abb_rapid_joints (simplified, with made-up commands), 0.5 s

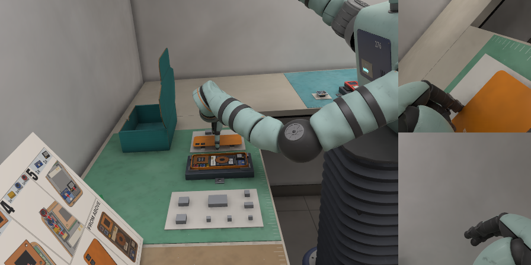R joints 124 76 -68 131 -139 77 -64, 466 -46 448, 40 75 -52, 91 -37 17, 81, tips 13 -10 103, 18 89 104, 3 90 105. L joints 68 15 -44 70 97 -84 -16, 529 -78 16, 0 -1 -100, 1 100 -1, 47, tips 13 1 105, 13 -81 106, 5 -37 62. Torso joints 194. Camera 514 847 480, 7 -90 -42, -100 -4 -8
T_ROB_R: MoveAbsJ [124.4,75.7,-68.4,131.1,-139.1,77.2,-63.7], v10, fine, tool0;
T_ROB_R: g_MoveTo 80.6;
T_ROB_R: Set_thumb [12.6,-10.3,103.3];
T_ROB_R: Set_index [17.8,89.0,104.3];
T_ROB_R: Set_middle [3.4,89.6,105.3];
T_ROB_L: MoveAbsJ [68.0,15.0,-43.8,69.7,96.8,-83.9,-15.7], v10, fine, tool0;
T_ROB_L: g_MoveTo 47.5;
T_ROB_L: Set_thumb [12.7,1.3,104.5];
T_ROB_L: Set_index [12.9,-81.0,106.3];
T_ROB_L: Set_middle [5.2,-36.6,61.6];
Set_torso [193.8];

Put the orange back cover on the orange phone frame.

T_ROB_L: MoveAbsJ [68.9,15.8,-43.6,71.2,97.9,-85.1,-14.0], v30, fine, tool0;
T_ROB_L: g_MoveTo 30.7;
T_ROB_L: Set_thumb [12.8,-9.6,105.0];
T_ROB_L: Set_index [12.8,-71.6,108.2];
T_ROB_L: Set_middle [5.2,-36.7,55.7];
